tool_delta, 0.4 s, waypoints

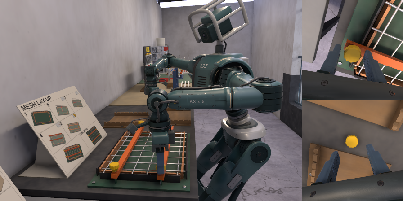R -6 353 1402, 0 100 0, 37 0 -93, 52. L 12 366 691, -1 100 0, -1 0 100, 44. Base. Camera 436, -1 22 98, 100 5 0

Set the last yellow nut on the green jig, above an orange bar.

R500500508500500500494 L500500500500500500500 B500500500
